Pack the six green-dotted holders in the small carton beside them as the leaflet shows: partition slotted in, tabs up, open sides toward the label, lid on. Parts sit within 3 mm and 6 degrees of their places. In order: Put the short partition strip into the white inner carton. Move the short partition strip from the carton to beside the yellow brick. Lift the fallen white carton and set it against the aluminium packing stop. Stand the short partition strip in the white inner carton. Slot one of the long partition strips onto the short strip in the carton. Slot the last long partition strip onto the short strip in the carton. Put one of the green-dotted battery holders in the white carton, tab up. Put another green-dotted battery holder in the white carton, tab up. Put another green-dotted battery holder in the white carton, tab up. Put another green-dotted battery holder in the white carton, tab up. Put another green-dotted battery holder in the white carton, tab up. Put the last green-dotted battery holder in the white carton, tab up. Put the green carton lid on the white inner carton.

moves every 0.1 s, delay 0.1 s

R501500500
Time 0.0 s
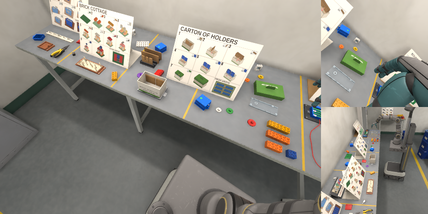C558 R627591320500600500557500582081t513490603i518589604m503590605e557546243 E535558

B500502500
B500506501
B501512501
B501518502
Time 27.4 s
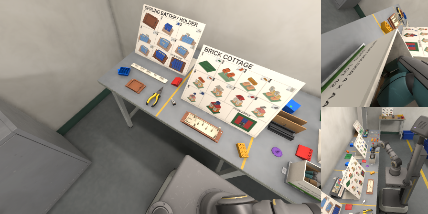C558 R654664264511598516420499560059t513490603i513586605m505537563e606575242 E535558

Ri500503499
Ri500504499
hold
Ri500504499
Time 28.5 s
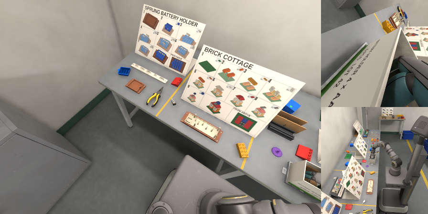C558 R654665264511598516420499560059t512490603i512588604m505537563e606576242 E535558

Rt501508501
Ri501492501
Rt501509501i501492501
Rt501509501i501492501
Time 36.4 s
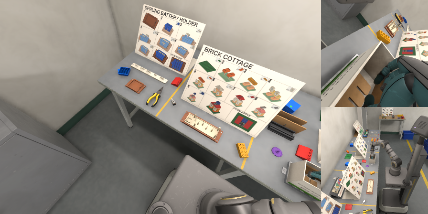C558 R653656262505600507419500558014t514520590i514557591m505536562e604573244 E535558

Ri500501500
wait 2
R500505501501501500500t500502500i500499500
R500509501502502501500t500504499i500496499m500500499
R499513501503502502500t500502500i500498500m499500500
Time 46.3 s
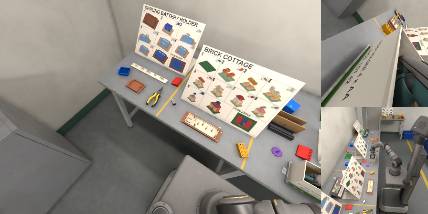C558 R654666262502599512420495560016t514519590i514560592m505536562e609580241 E535558

hold
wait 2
Rt501504501i500495500
hold
Ri501495500
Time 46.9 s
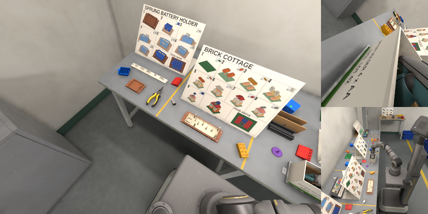C558 R654666262501599512420494560014t514520590i514558592m505536562e609581241 E535558

Rt501503500i501495500
Ri501495500
Rt500502500i500495500
Rt500503500i500495500
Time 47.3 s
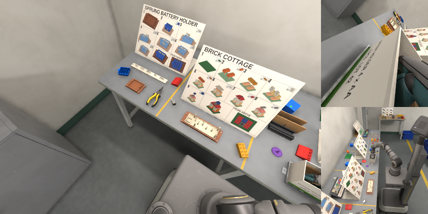C558 R654666262501599512420494560009t514523590i515553592m505536562e609581241 E535558

Ri500495500
Rt501503500i501495500
Rt501503500i501495500
Rt501503500i501496500
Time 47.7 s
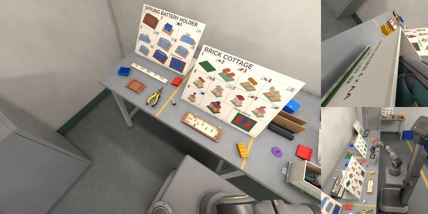C558 R654666262501599512420493560002t514527590i516546591m505536562e609581241 E535558

Rt500504500i500497500
hold
Rt500504501
Rt500504501
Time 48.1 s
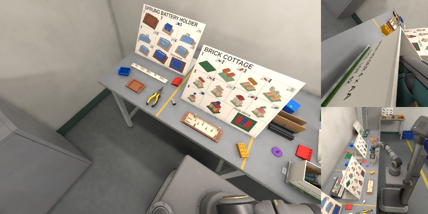C558 R654667262501599512420493560000t515530590i516543591m505536562e609581241 E535558

Rt500504501
Rt500504500
Rt501500500
Rt501502499i501497499m500500499
Rt501502498m500500497
hold
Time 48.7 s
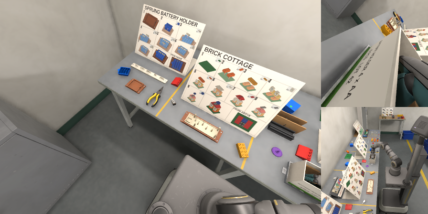C558 R654666262501599512420493560000t515533590i516543591m505536561e609581241 E535558

Rm500500497
Rm500500497
hold
Rm500500498
hold
Rm500501499
hold
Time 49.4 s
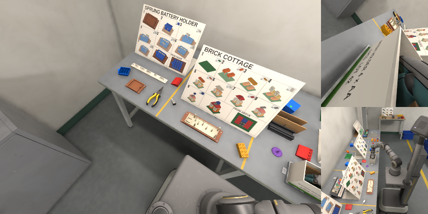C558 R654667262501599512420493560000t515533590i517542591m505537556e609581241 E535558

R500498500t501506497i501494497
R500492500t501511494i501490493
R500487500t501508498i501493498
R499486500500500499500t502492511i498509511m500500502
R499488500t499471516i496534516m500498504
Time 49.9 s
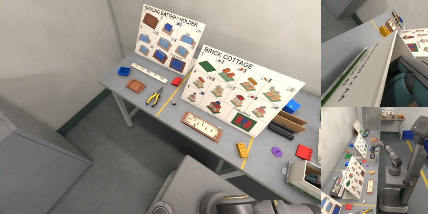C558 R654663261501599512420494560000t515533593i516542594m505537556e608579241 E535558

R499488500499500498500t498464512i497542511m500498504
R499488499499500498500t498469505m500499504
R498488499499500498500t498482499i500516498m500501503
R498489499499500498500t499491499
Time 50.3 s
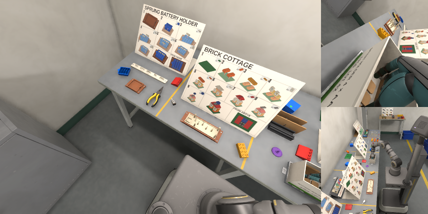C558 R653660261504599512420496560047t513500605i513582605m505536560e606577241 E535558

R499488499499500498500
R499490500m500500501
R499494500500500499500
hold
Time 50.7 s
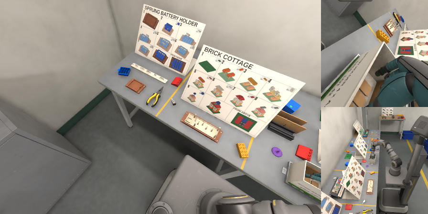C558 R653656261506599511420498560055t512493604i512585605m505536562e604573241 E535558

hold
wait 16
R500500500498500499500t500504499i500494497
R500501500495499498500t500508496i500488490
R499501501494499498500t500512490i500487487
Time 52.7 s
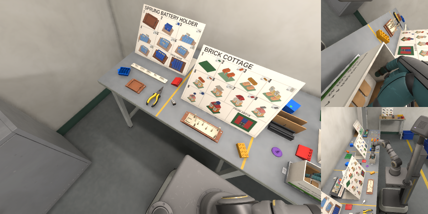C558 R653656261507599510420499560050t513496605i512581604m505536562e604573241 E535558

R499501501493499498500t500511487i500490489
R499501501494499498500t500509489i500497494
R499501501493498498500t500504494i500498498
R499502501493498498500t500502498i500500499
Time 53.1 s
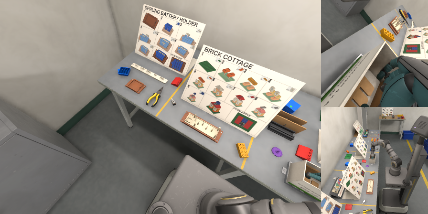C558 R652656261509600501419507558030t513510591i513569591m505536562e602571244 E535558

R499502501493499498500t500503500i501495499m500500499
R499502500494499497500t500501499i500499500m499500500
R498501501494499498500t500504499i500496499m500500499
R499500501496499498500t500500499i500502500m500500501
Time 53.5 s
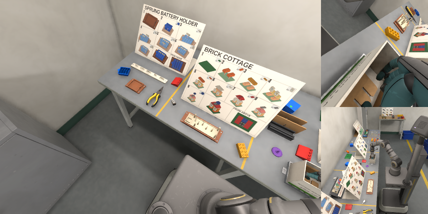C558 R652657261512599494419513557027t513511591i513566591m505536562e601570246 E535558

Rt500499500
hold
R500500500i500501501
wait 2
R500511501
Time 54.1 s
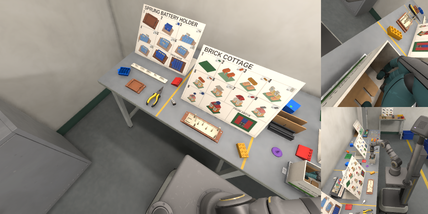C558 R652657261513599492418516556029t513511591i513568592m505536563e601569247 E535558

R500521501
R500525501
R500519500
R500511500
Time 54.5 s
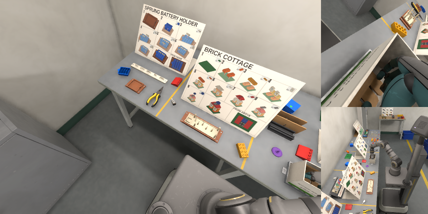C558 R652664261513599492418516556029t513511591i513568592m505536563e602572247 E535558

R501504499
R504501498
R507501495
R509501494
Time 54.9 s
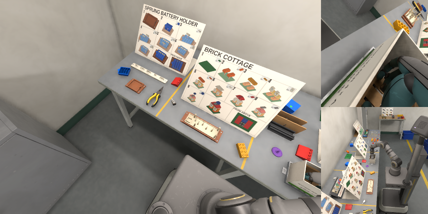C558 R653665260513599492418516556029t513511591i513568591m505536563e604573247 E535558

R510500493
R507498495i499500500
R503495498
R498495502
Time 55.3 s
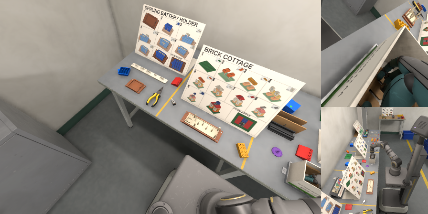C558 R655665258513599492418515556029t513511591i513568591m505536563e605576246 E535558

R494496505
R491498506
R491499506
R494499505
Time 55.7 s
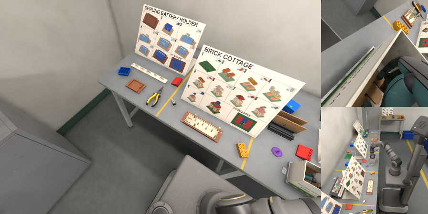C558 R653664260513599492418516556029t513511591i513568591m505536563e603573246 E535558

hold
hold
hold
R498491500501500503500t500497501i500503501
R497484500503500505500t500492507i500508508
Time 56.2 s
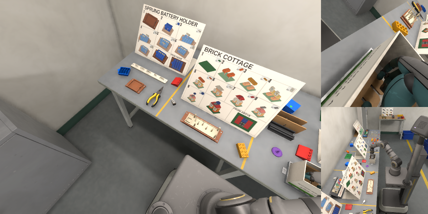C558 R652664261513599492418516556029t513511591i513568591m505536563e603572247 E535558

R498485500t500489511i500513513
R499492500502500503500t499487512i500510512
R500499501t502491508
Rt501496504i500502502
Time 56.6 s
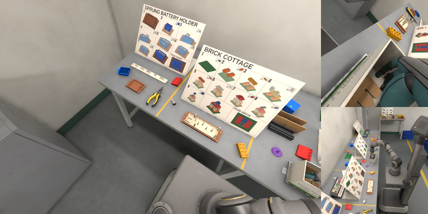C558 R651659261509599494418510556049t513498603i512582605m505536563e603572246 E535558

Rt500498501
R500501500
R500501500501500501500
R500502500
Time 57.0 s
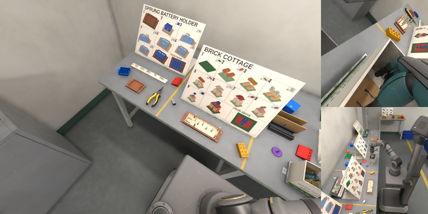C558 R651660261508600495418510556053t513495605i512583605m505536563e603572246 E535558

R500503500
R500506500
R500507500
R500508500
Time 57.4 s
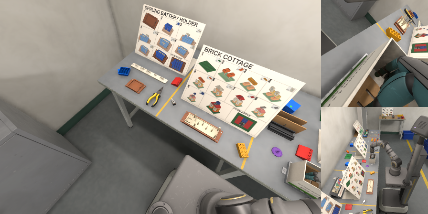C558 R651661261507600496418508556053t513495605i512583606m505536563e604573245 E535558

R503505499
R506502497
R508500495
R508500494
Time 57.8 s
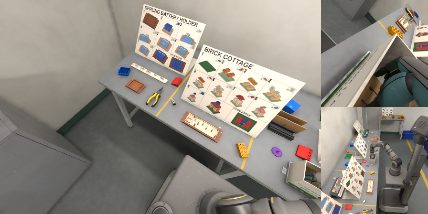C558 R652663260507600496418508556053t513495605i512583606m505536563e605575245 E535558

hold
hold
hold
Rt500502500i500498500
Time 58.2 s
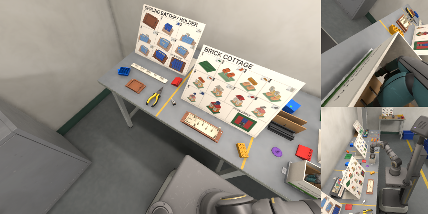C558 R654663259507600495418508556053t513495605i512583606m505536563e606577245 E535558

Rt500505497i500493493
Rt500509493i500489489
Rt500511488i500489486
Rt500510488i500495492
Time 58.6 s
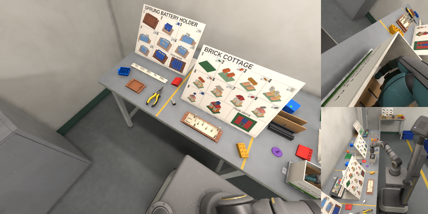C558 R654663259507600495418508556040t513502601i513573598m505536563e606576245 E535558

Rt500504493i500497496
Rt500503496
Rt500501501i501498499m500500499
Rt500506500i501493498m500500498
Rt500501499i500499499m500500499
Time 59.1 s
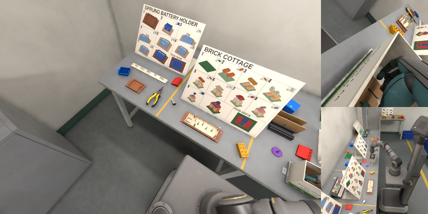C558 R654663259507600495418508556030t513510592i513568592m505536563e606576245 E535558

Rt500505498i501495499m500500499
Rt500499498i500503500m500500501
hold
Ri499504501
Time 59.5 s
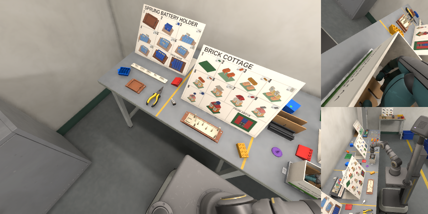C558 R654663259507600495418508556025t513513591i514565591m505536562e606576245 E535558

hold
R499499501499500499500t500499500
R497499503498500498500
R495498504498500497500
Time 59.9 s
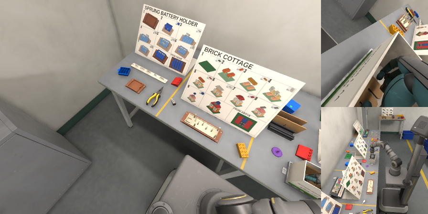C558 R654663259508600495418509556028t513511590i513568592m505536562e605576245 E535558

R494498505498500497500e492490508
R495498504498500497500
R495498504498500497500
R497499503
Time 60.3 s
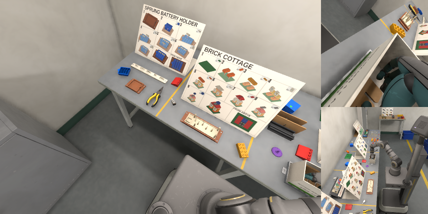C558 R652663260511599493418513556029t513511590i513568592m505536562e603573247 E535558

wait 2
R500500500
hold
R500501500t500502500i500497500
R499504500i500497499
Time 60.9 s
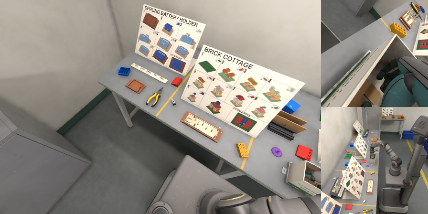C558 R652662261513599492418515556029t513511590i513568592m505536562e602572247 E535558

R499509501t500508499i501492498m500500498
R499512500t500502500i500498500m500501500
R500511500t501506499i501494499m500500498
R504507497t500498501i499503501m500500501
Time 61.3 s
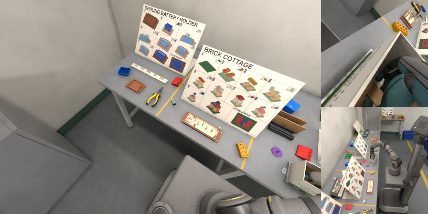C558 R651666261513599492418515556021t513516590i514562591m505537562e603573248 E535558

R507503496
R509501494
R508500495t500498500
R506501496
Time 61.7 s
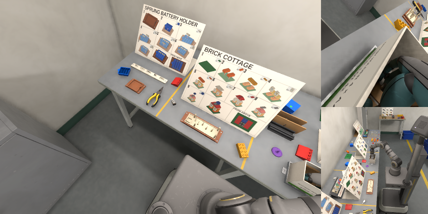C558 R653667260513599492418515556023t513515591i513564591m505537562e605575247 E535558

R505501497
Ri500500501
hold
Ri500499501
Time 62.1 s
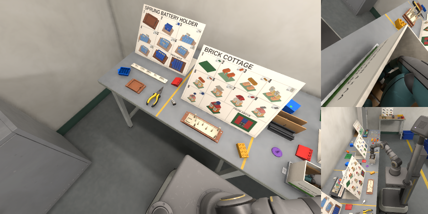C558 R655667259512599492418515556025t513514591i513566591m505537562e606576247 E535558

hold
Ri500498501
R501501500499500499500
R502498499499500498500
R502496499498500497500i500498501
R502492499497500495500
R501489500495500493500
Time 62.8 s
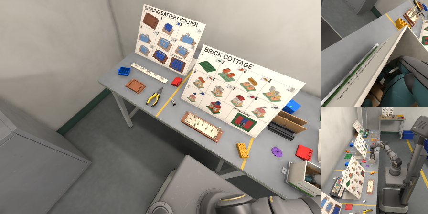C558 R655666258514599491419517556025t513514591i513566592m505537562e605575247 E535558

R501486500493500491500i501496499
R501484499492500489500
R502483499492500488500
R503483498492500488500i501495499
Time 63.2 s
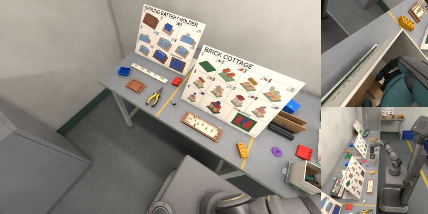C558 R656661258525595483421531554025t513514591i513567592m505537562e598567249 E535558

R505483497492500488500i500495499
R505485497492500489500i500494499
R505490497495500492500i500494499
hold
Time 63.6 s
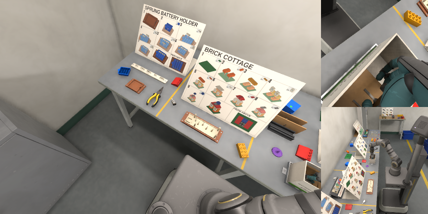C558 R657655257537590475426544550025t513514591i513566591m505537562e594563250 E535558

hold
hold
R504498498
R505495497499500499500
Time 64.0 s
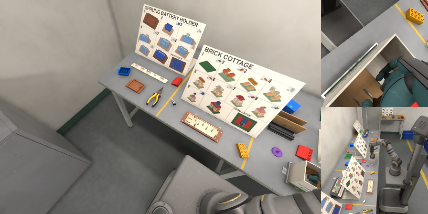C558 R657654257540588474427548550024t513514591i514564590m505537562e592562251 E535558

R507492495i500498501
R508491494
R510490493500500501500i500500501
R512491492501500502500
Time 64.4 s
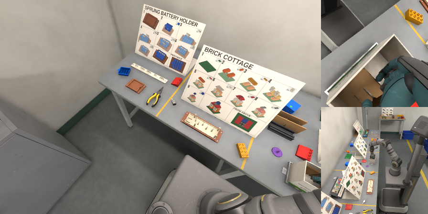C558 R659651256540587473428548549023t513514591i514562590m505537562e592562250 E535558

R513492492501500502500
R513492491501500502500i499501502
R513494491501500502500i499502502
R514495490502500502500i499503502
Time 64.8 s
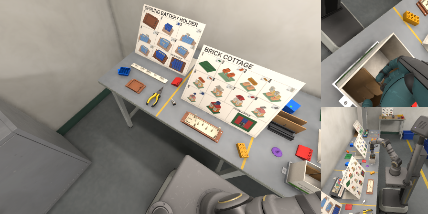C558 R663647253538589474426546550023t513514591i514562591m505537562e595564249 E535558

R514496491502500502500
R514497491501500502500i499503502
R512499492501500502500i499504502
R511500493501500502500i499504501
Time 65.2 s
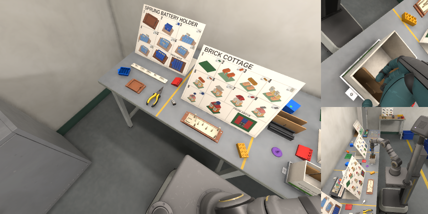C558 R667646251535590476425543551023t513514591i514563591m505537562e598567247 E535558

hold
R504502498i499504501
hold
hold
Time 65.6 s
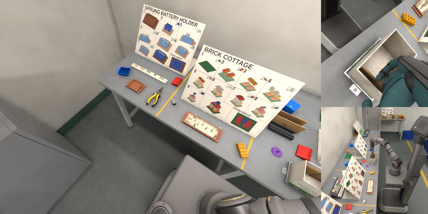C558 R669645249534591477424541551024t513514591i513564591m505537562e601569246 E535558

R502502499
R504502498
R505501498
R504501498
